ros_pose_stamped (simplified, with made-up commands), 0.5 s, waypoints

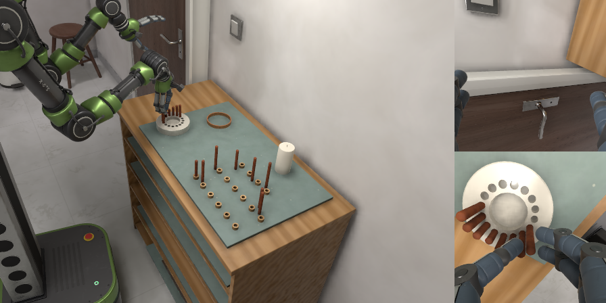R 538 69 972, -2 -1 -100, -66 -75 2, 14, tips 0 -16 146, 12 14 147, -12 15 147. L 576 327 1161, 91 19 -38, -37 -8 -93, 126, tips 0 75 145, 12 -74 147, -12 -74 147. Base. Camera 229 -1209 1825, 33 70 -63, 92 -37 6
right_pose: {position: {x: 0.5382, y: 0.0688, z: 0.9721}, orientation: {x: 0.936, y: -0.352, z: -0.009, w: 0.009}}
right_gripper: {position: 0.0137}
right_thumb: {thumb_x: 0.0000, thumb_y: -0.0161, thumb_z: 0.1456}
right_index: {index_x: 0.0115, index_y: 0.0142, index_z: 0.1466}
right_middle: {middle_x: -0.0115, middle_y: 0.0151, middle_z: 0.1470}
left_pose: {position: {x: 0.5758, y: 0.3273, z: 1.1609}, orientation: {x: -0.646, y: 0.520, z: -0.353, w: 0.433}}
left_gripper: {position: 0.1261}
left_thumb: {thumb_x: 0.0000, thumb_y: 0.0752, thumb_z: 0.1454}
left_index: {index_x: 0.0115, index_y: -0.0741, index_z: 0.1465}
left_middle: {middle_x: -0.0115, middle_y: -0.0741, middle_z: 0.1465}
base: {forward: 0.0000, left: 0.0000, turn_left: 0.000}

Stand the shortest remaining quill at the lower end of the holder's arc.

right_pose: {position: {x: 0.5543, y: -0.1100, z: 0.9803}, orientation: {x: 0.854, y: -0.521, z: -0.002, w: 0.000}}
right_gripper: {position: 0.0135}
right_thumb: {thumb_x: 0.0000, thumb_y: -0.0155, thumb_z: 0.1456}
right_index: {index_x: 0.0115, index_y: 0.0149, index_z: 0.1468}
right_middle: {middle_x: -0.0115, middle_y: 0.0150, middle_z: 0.1471}
left_pose: {position: {x: 0.5757, y: 0.3271, z: 1.1610}, orientation: {x: -0.646, y: 0.520, z: -0.353, w: 0.433}}
